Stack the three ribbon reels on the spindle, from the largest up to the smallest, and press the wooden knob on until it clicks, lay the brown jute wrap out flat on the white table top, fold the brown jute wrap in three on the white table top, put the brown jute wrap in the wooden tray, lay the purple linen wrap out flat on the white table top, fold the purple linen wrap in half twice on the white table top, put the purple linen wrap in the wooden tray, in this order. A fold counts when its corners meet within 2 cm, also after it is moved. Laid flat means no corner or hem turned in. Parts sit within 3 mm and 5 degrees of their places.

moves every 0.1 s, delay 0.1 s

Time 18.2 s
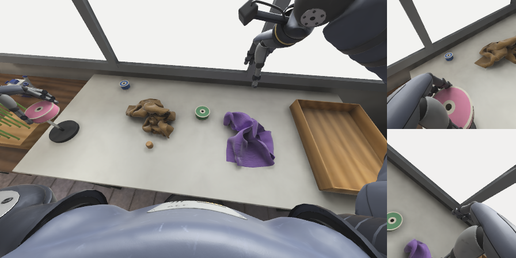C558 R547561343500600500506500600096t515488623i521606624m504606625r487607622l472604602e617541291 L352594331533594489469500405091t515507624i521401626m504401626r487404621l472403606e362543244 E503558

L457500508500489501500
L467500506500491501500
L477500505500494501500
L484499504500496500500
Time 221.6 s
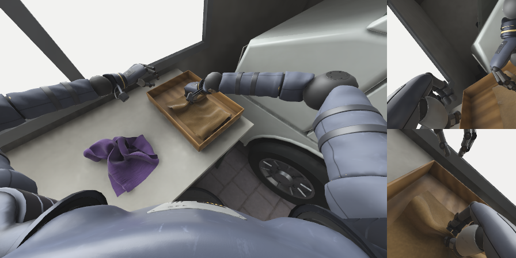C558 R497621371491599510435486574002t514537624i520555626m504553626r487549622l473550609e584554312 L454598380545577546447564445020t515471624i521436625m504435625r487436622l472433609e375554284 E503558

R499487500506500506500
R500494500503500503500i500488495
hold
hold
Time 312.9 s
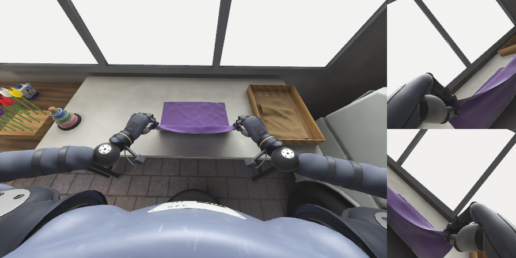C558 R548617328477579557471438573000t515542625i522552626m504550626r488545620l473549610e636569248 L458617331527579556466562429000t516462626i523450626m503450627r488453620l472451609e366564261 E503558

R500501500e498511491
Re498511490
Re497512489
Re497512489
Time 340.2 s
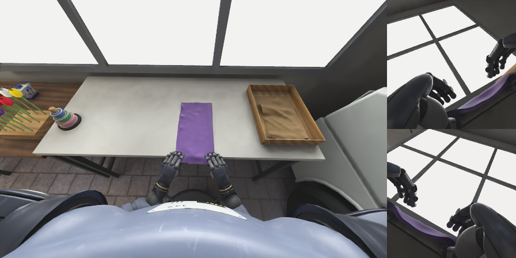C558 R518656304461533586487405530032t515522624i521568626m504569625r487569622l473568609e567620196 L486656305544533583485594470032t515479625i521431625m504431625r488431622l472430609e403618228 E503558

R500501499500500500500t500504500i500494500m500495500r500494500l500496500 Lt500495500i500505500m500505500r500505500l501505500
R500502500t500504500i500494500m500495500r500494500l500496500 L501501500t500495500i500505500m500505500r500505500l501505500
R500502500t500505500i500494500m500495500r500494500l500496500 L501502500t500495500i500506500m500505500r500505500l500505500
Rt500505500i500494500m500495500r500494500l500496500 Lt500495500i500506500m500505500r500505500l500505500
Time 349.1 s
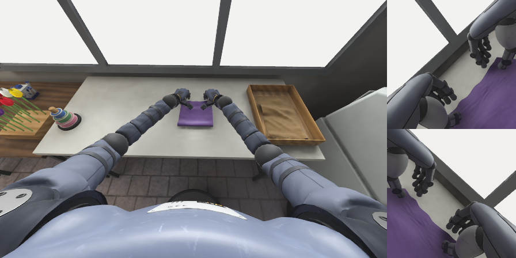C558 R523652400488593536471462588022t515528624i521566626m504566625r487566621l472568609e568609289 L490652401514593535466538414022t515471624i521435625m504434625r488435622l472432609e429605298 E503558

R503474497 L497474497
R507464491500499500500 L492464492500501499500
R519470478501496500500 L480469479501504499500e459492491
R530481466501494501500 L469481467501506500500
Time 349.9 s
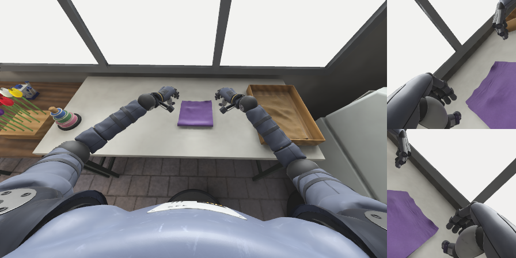C558 R539634381484591537462460583022t515528624i521566626m504566625r487566621l472568609e593610276 L473634383519591536457541420022t515471624i521435625m504434625r488435622l472432609e401600288 E503558

R511497488500498500500 L488497488
R504499497 L496500496500501500500
hold
hold
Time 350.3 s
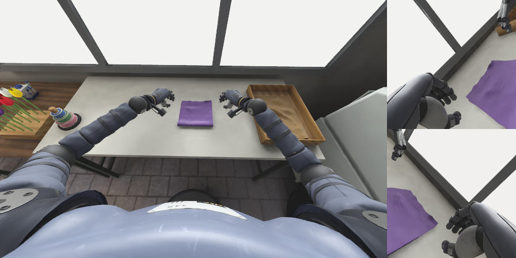C558 R543633376482591537460459582022t515528624i521566626m504566625r487566621l472568609e601608270 L468633378521591536455541421022t515471624i521435625m504434625r488435622l472432609e393596283 E503558

R487505492501501501500 L512504491500499500500
R472509483502502501500 L525509482501498499500
R462511477502503501500 L534511475502497499500
R458512475503503502500 L537512473503497499500
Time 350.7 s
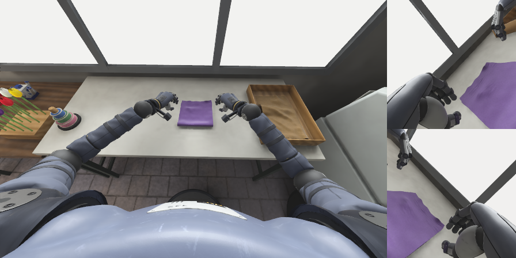C558 R535635371482590539462457582022t515528624i521566626m504566625r487566621l472568609e597612267 L475635373521591537457542420022t515471624i521435625m504434625r488435622l472432609e396601281 E503558

R458513475503503502500 L537513473503497498500
R463514476502503501500 L533514475503497499500
R477518482 L520518481
R490521488501500500500 L508521487
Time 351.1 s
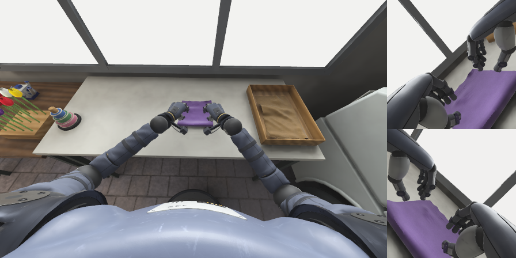C558 R518641361482589543467454582022t515528624i521566626m504566625r487566621l472568609e582623257 L490641362520589542461546421022t515471624i521435625m504434625r488435622l472432609e408615272 E503558

R497518490 L502518490
R500513490500500500500 L500513490
R500510491 L499510491500500499500
R500509492 L500509492
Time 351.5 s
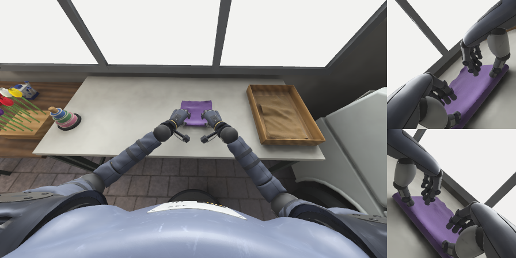C558 R517648356482588543466453582022t515528624i521566626m504566625r487566621l472568609e579626250 L491648357520589542461547421022t515471624i521435625m504434625r488435622l472432609e411619265 E503558

R500510494 L500510494
R500509497 L500509497e500501497
R500503499 L500503499e499499500
R500494500 L500494500e498498503
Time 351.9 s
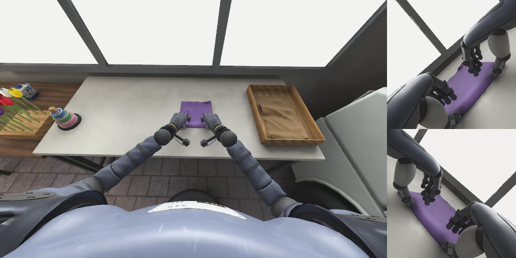C558 R517652354482588543466453582022t515529624i521566626m504566625r487566621l472568609e579626247 L491652355521588542461547420021t515471624i521435625m504434625r488435622l472432609e411620262 E503558

R501479501 L499479501e494494508
R505467505 L495467505e489489515
R519471516498498499500 L482471517498501501500
R533481526497497499500 L469481528497503502500
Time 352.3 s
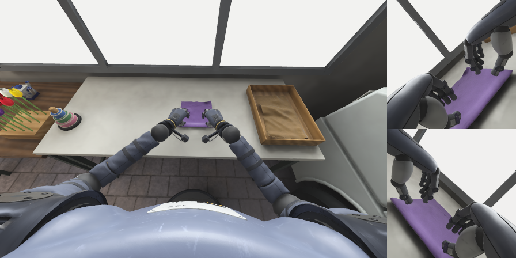C558 R519642356482588543466453582022t515529624i521566626m504566625r487566621l472568609e581625250 L489642357521589542461547421021t515471624i521435625m504434625r488435622l472432609e408618266 E503558

R540487532497497499500 L463487534497504502500
R539489531497496499500 L463489533497504501500
R532490525497497499500 L468489527497503501500
R524492517498498499500 L477492519
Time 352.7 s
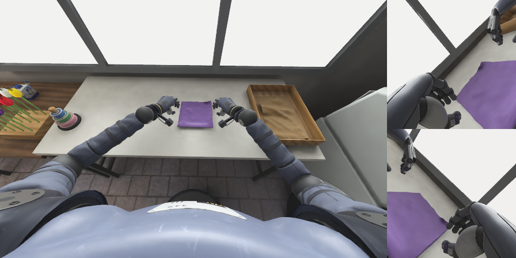C558 R536637369482591538461458582022t515529624i521566626m504566625r487566621l472568609e596615263 L473637371520591536456542421021t515471624i521435625m504434625r488435622l472432609e396604277 E503558

R513496509 L488496510
hold
hold
hold
hold
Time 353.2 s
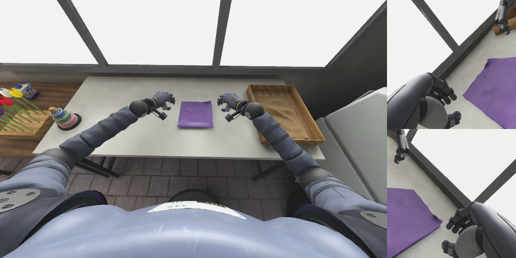C558 R540635372482591536459459582022t515529624i521566626m504566625r487566621l472568609e601610268 L469635375520591535455541421021t515471624i521435625m504434625r488435622l472432609e393598281 E503558

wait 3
R493503515500501500500t500501500i500499500m500499500r500499500l500499500 L503500498t500498500i500502500m500501500r500501500l500501500
R486507531501502500500 L506500497501500499500t501493499i500505499m500502500
R481510542502503500500i500499500 L507501498502500499500t500498500i500502500m500501500
R479512546502503500500 L507501499503500499500t500502501i500499500
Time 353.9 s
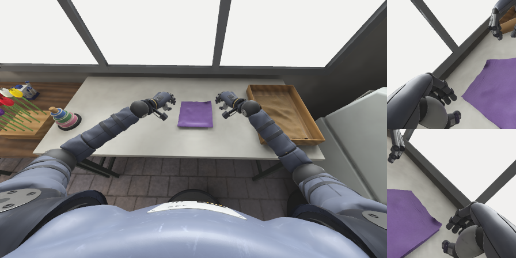C558 R537637379482591537461459582021t515529624i521565626m504565625r487565621l472567609e595610273 L470635374521591536455541421018t515469624i521437625m504435625r488435622l472433609e393599280 E503558

R478511548501504501500 L509501498503500498500
R480511545502504501500 L510501497503499498500
R486517530 L511501497504499498500t500501500
R494522515 L512502496504500498500
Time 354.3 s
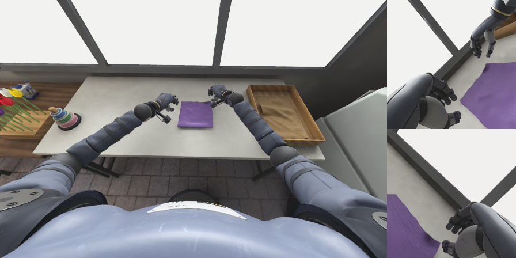C558 R528642399483590540466457583020t515529624i521564626m504565625r487565621l472567609e579607288 L474635373523589540457546422020t515470625i521436625m504436625r488435622l472433609e396603278 E503558

R499521506 L513501496504500498500
R500515502 L513500496504499498500
R501511500 L513501496504499498500
R501507500 L512501496504500498500
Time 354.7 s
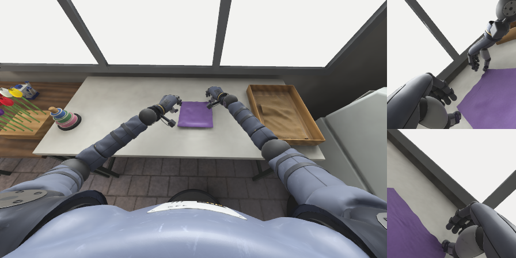C558 R526650404483590540466456583020t515529624i521564626m504565625r487565621l472567609e573605292 L480636372525586545459552425020t515471624i521436625m504436625r488435622l472433609e401609275 E503558

R500496499 L512502496504500498500
R499484496 L512501497504499498500
R497473487501500500500 L511501497504499498500
R494468477504500501500 L510501496503499498500
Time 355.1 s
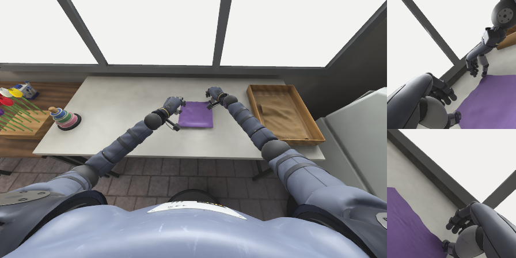C558 R526649403483590541466456583020t515529624i521564626m504565625r487565621l472567609e574606291 L485636370527582550461557428020t515471624i521436625m504436625r488435622l472433609e407615271 E503558

R491478462507499503500 L509501496503500498500
R487489451509498504500 L508500497503500499500
R487495446509498504500 L507501498502500499500
R487496448509499505500 L507501498502500499500
